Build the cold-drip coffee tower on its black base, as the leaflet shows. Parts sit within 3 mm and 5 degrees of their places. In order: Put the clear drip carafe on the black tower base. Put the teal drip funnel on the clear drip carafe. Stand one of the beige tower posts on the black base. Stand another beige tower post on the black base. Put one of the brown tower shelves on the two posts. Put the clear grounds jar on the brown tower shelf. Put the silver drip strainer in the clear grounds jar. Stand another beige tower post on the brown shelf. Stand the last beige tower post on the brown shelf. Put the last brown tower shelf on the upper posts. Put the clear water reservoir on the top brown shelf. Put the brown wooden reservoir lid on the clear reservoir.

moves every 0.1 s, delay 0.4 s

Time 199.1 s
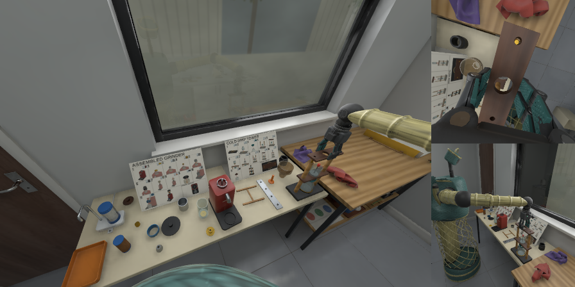C537 R650629397500600500533500405058e665556279

R500504499
R500504499
R499505500
R499505500
R499505500
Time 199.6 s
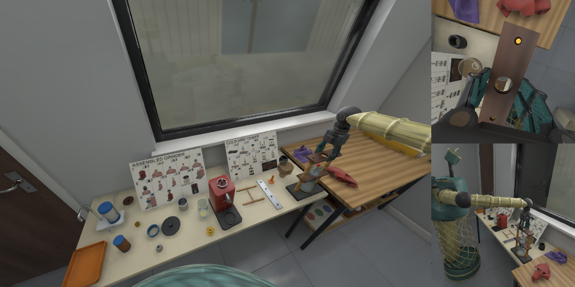C537 R650632397500600500533500405058e665557279

R499505500
R499505500
R499504500
R499504499
hold
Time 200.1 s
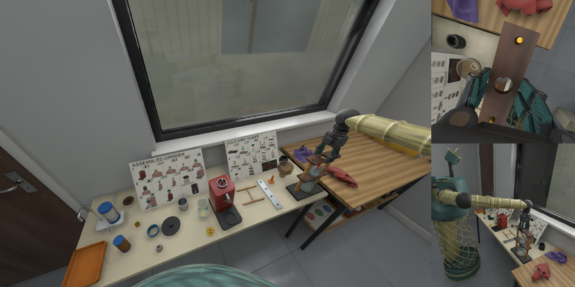C537 R651635397500600500533500405058e665558279

R500499500500500500500
hold
hold
hold
hold
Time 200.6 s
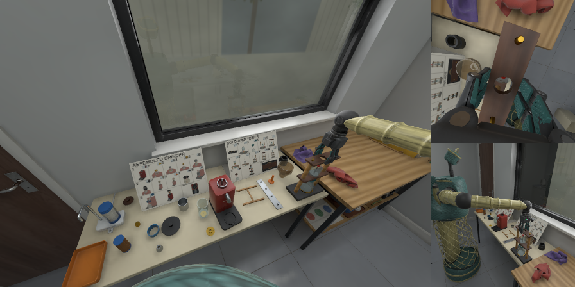C537 R651636397500600500533500405058e666559280

hold
R499500500500500500513
hold
hold
hold
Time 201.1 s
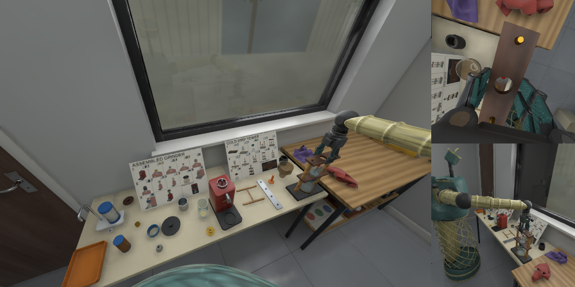C537 R651636397500600500533500405058e665559279

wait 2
R499489499
R499479499
R495474498500499500500
R488478496501498500507
R476489491503495498500
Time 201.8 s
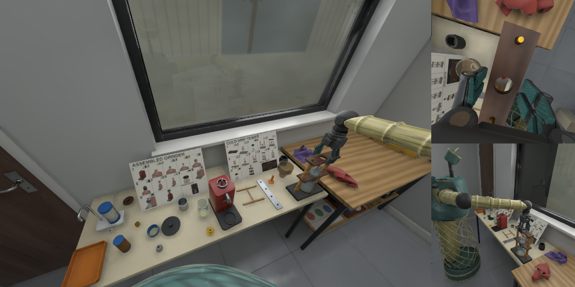C537 R650636397500600500533500405071e665559280

R464500486504492497500
R455506482505490497500
R452508481505489497500
R450508481505489497500e504500492
R449509481505489497500e503502495
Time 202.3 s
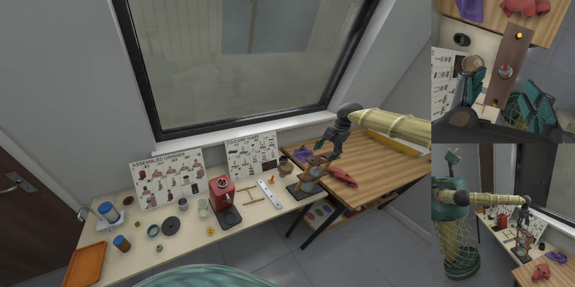C537 R645626395501600503536502407078e666554276

R450510481505489497500
R450511480506489497500
R450511480506489497500
R450511481505489498500
R451511481505488498500e495502510
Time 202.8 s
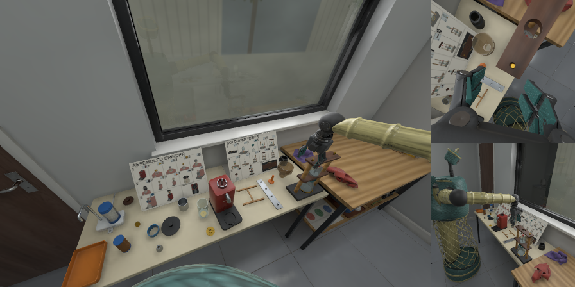C537 R619631385506599513554508416078e668553272

R451512481505488497500e494503513
R450512481505489497500e491500517
R450512481506489497500e489501520
R450512481506489497500
R450512481505489497500
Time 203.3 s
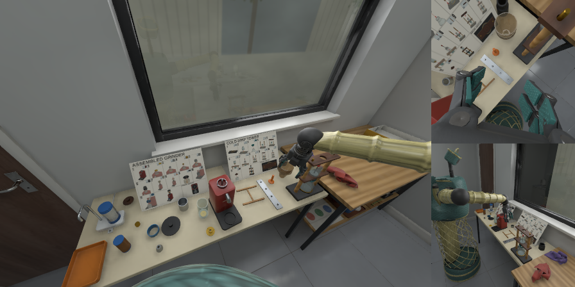C537 R593637375508596526571512431078e667552275

R451513481505489497500
R451513481506489497500
R451512481506489497500e475506533
R451512481505489497500e473509535
R450513480505489497500
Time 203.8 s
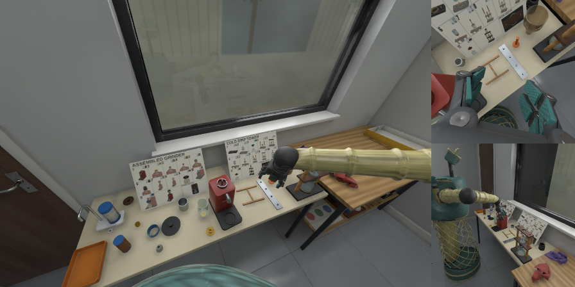C537 R566644365508592537585513449078e660553287

R450512481506488497500
R450513481506488497500
R451512480506489497500
R451512480505489497500
R450512481505489497500
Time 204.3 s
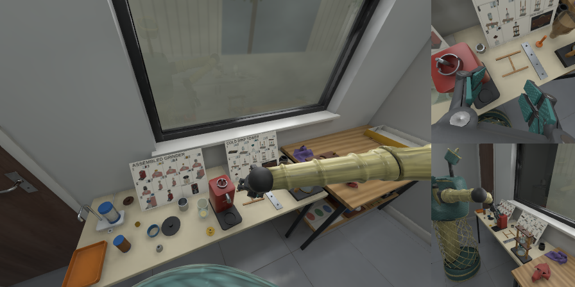C537 R536651353505587549595511471078e641557310

R450513481506489497500
R450513481506489497500
R453512481506489497500
R456511483505490497500
R464512489504492497500
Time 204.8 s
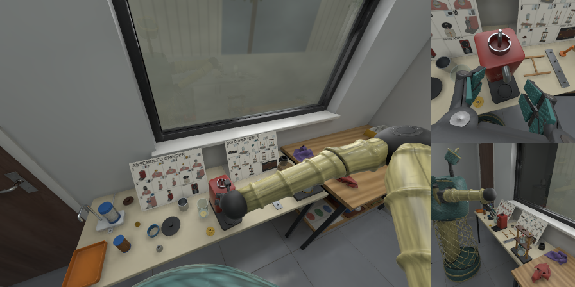C537 R512657344499582558599508491078e621562326

R473513495503494498500
R485512501
R494509505501498500500
R499505504
hold
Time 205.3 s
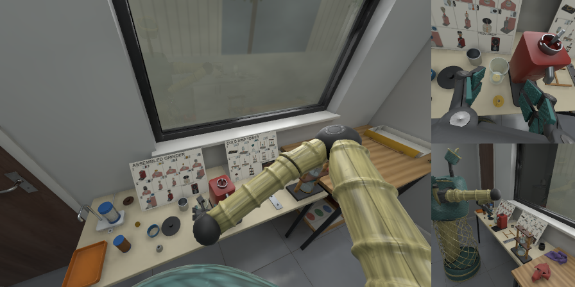C537 R488664335493576565600501510078e592570341

hold
hold
R500506505
R501514511
R501522518
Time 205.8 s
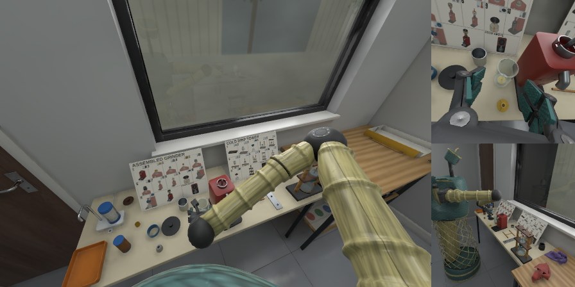C537 R484668337491575566599500513078e587572342

R501527522
R499529524
R498528524
R497524521
R497519517
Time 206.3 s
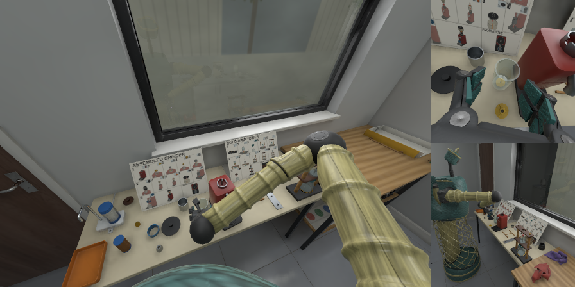C537 R484675343491575566599500513078e588576342

R498513512e498504501
R499508507
R500504503
R500501501
hold
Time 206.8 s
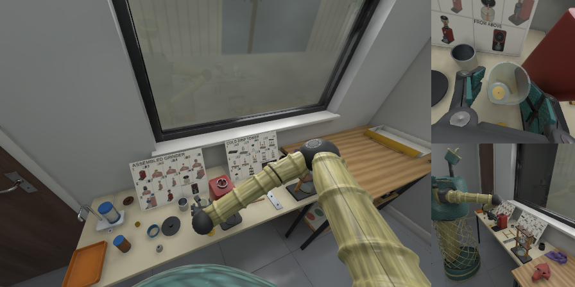C537 R483689354491575566599500513078e587584342

hold
R500500500500500500473
hold
hold
hold
hold
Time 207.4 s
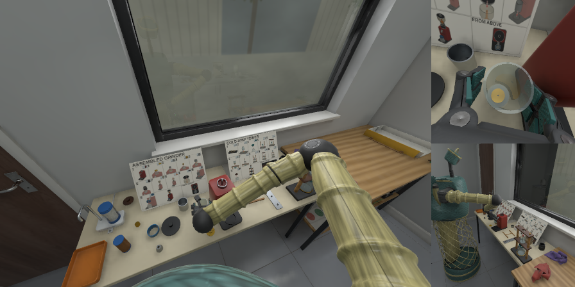C537 R483690355491575566599500514078e587584342

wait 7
R500491500
R500479501
R499464505500501500500
R498453508500502500500
R496448511500503500500
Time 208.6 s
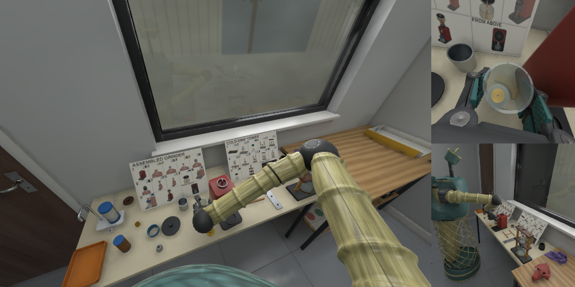C537 R483689355491575566599500514059e588583342

R496448513500503500500e503460496
R496448513500503500500e502461495
R496448513500503500500e503463494
R497448513501503500500e503464492
R499449514501503500500
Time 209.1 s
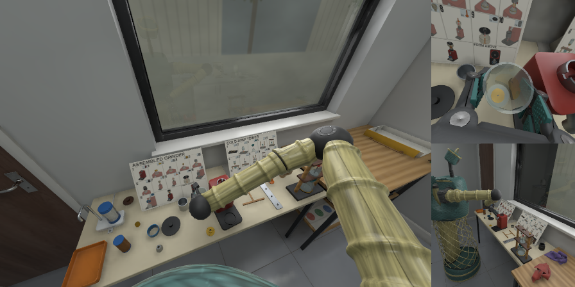C537 R482668359493575566599501510059e590570341

R503449514500503500500
R509450515500503500500
R519455516501504500500
R529461516501504500500
R539469516500504500500
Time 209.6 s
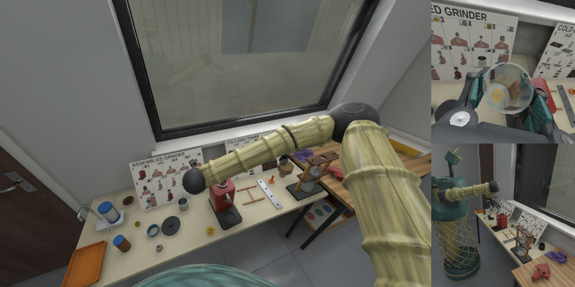C537 R481639367497575566600500505059e592550337

R545477514500504500500
R549485512500503500500
R550492511500503500500
R551496510500503500500
R552497510500503500500
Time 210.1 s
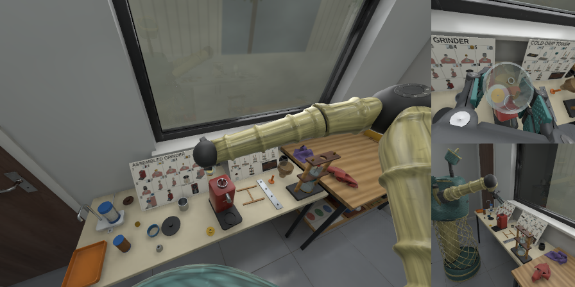C537 R496619375501575566600500498059e605536328

R552497510500503500500
R552497509500503499500
R551496509501503499500
R551496509500503500500e535508469
R552497509500504500500
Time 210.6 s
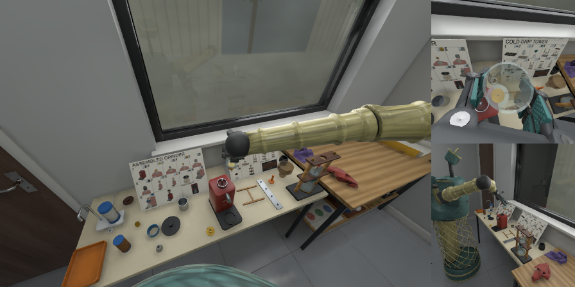C537 R524615381504575566600501492059e629535313

R552497510
R551497510500503500500
R551497509500504500500
R551496509500503499500
R552496510500503499500
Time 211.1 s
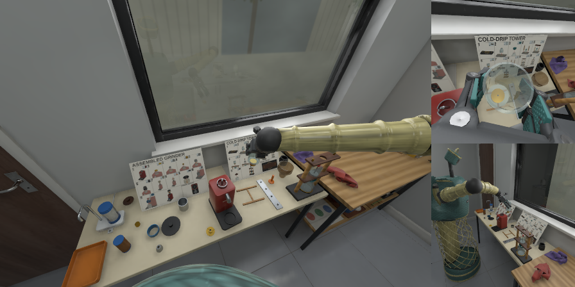C537 R552615386508575566599501487059e648538296

R551496510500503500500e520510472
R551497509501503500500
R551497509501503500500
R551496510500503499500
R551496509500503499500
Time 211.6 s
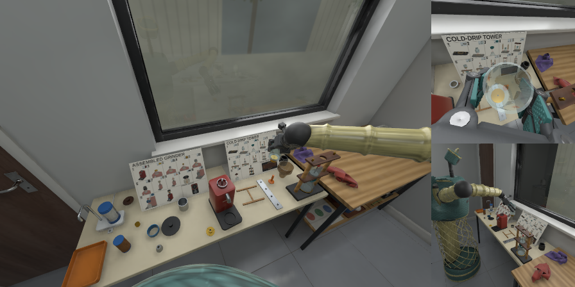C537 R584613392512575565598500481059e663543276

R551497509500503500500
R551496509500503500500
R551496509500503500500
R551496510501503500500e508509485
R550496510501503499500e507509487
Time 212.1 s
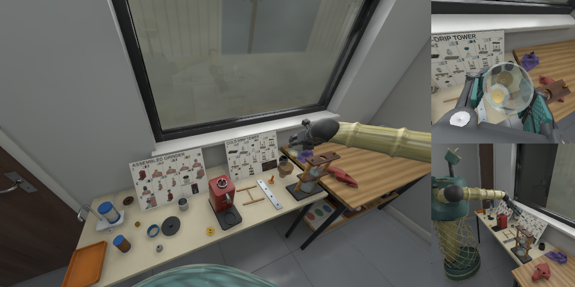C537 R609612396516575564597500476059e669546265

R549496509500503499500
R545498508500503500500
R536500506500503500500
R527503504
R515506502
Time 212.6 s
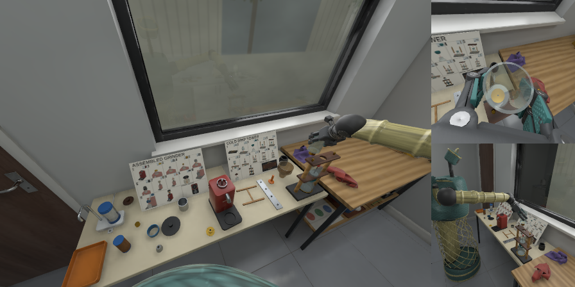C537 R637611402519575564596500471059e673550257

R505508501
R500505500
hold
hold
hold
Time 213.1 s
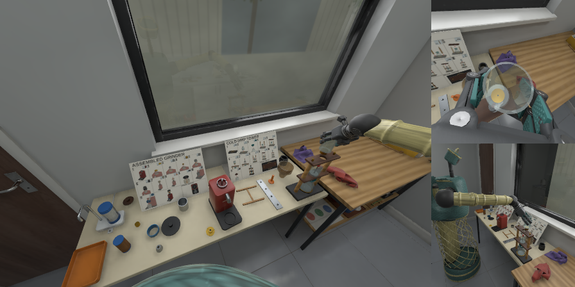C537 R653614404520575563595501468059e674552254

hold
hold
hold
R498497500
hold
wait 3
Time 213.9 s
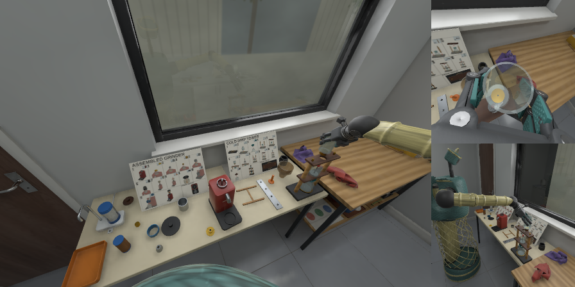C537 R653615404521575563595501468059e675552254

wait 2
R498498498
R497498496
R497498494
R498499494
R498499494
R497499494
R497499494
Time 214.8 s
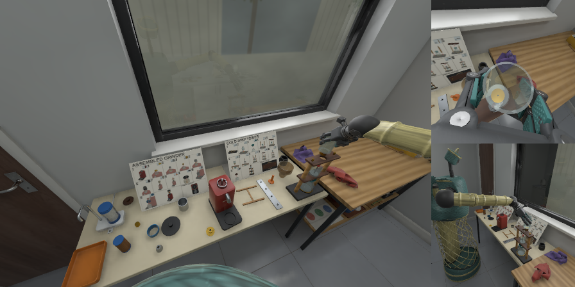C537 R653614404521575563595500468059e675552254

R497499494
R498498494
R498498494
R498500495
R498501498
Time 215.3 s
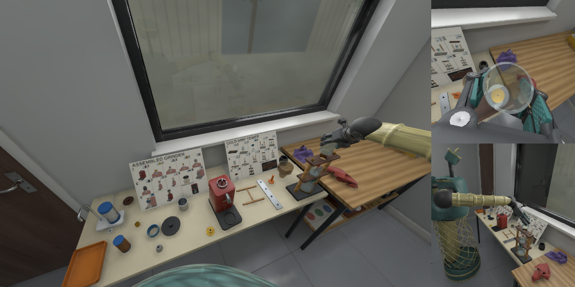C537 R652614401521575563595500468059e676552251

R499503500
R499504500
R499504499
R499504499
R498504500
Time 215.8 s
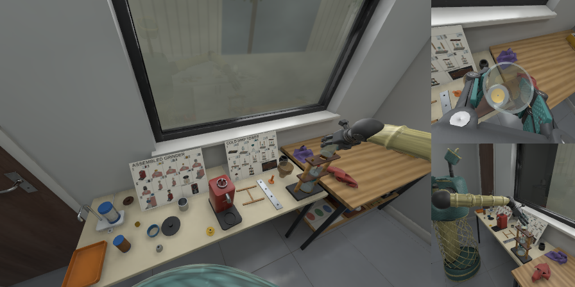C537 R651615398520575563595501468059e676553250

R498504500
R499504500
R499504499
R499503499
R499504500
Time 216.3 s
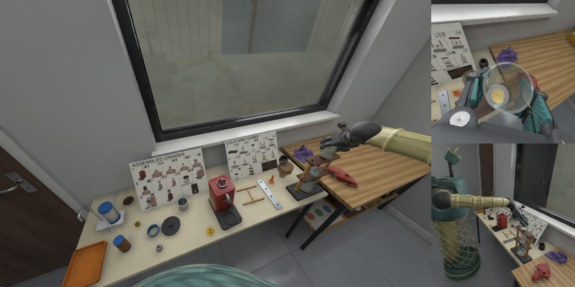C537 R651618398521575563595501468059e676554250

R499504500
R499504500
R499504499
R499503499
R499498500
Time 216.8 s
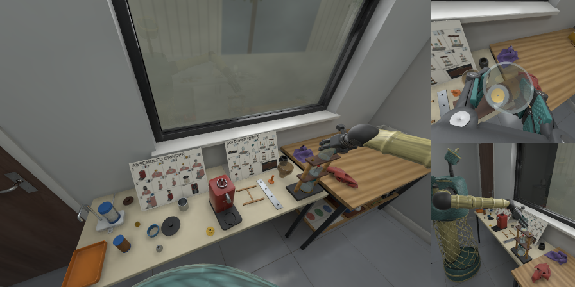C537 R651621398520575563595501468059e676554250

hold
hold
R499499499
hold
hold
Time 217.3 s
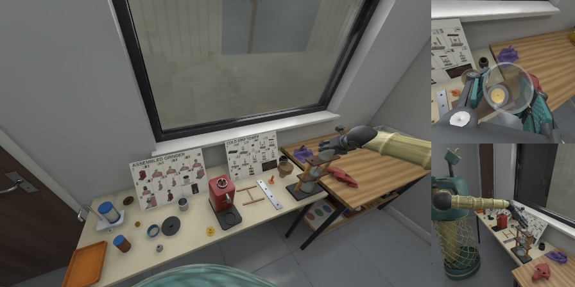C537 R651622398521575563595500468059e677555251

hold
R499499500500500500520
hold
hold
hold
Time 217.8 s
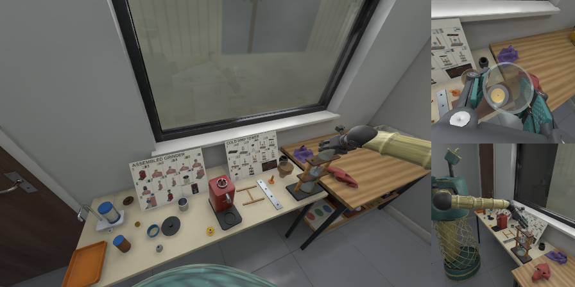C537 R651622398521575563595500468059e676555251

hold
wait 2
R498491495
R496482490
R495474486
R493471484
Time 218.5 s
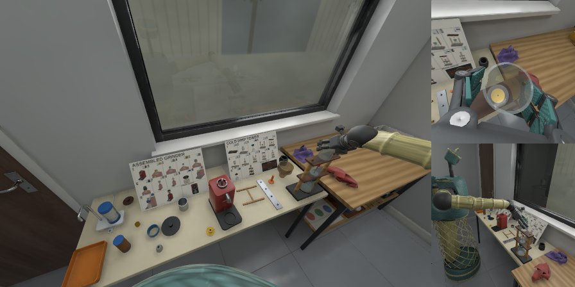C537 R651622398521575563595501468080e676555251

R492471484
R490473486
R487480490
R482487493
R474491495
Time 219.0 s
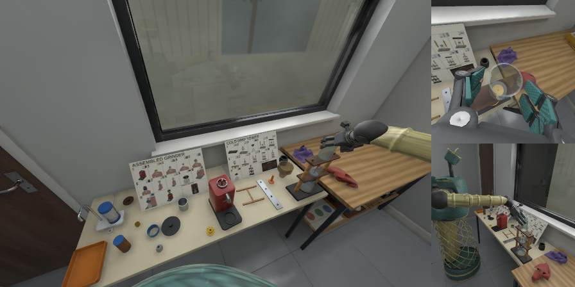C537 R649611392521575563595501468080e678551243

R464491494499499500500
R455490492e495491512
R449490492499499500500
R448493492499499500500
R450495492499499500500
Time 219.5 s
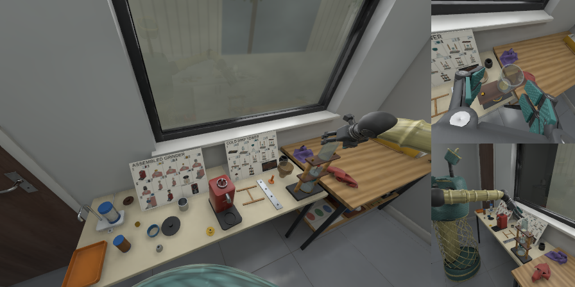C537 R641603387520575563595501468080e677548242

R457497492499499500500
R465497494499499500500
R476498496
R485498498
R493498499
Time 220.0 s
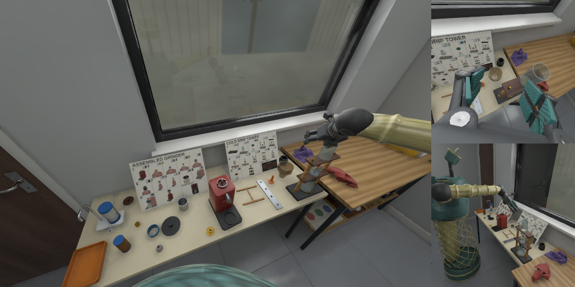C537 R613598383520576562595500470080e672540252

hold
hold
hold
hold
R499500500
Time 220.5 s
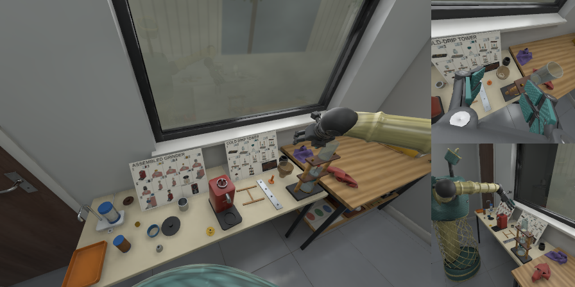C537 R603597381519576562596500471080e670538256

hold
R500500501
R500500501
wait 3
B500500505
B500500515
B500500526
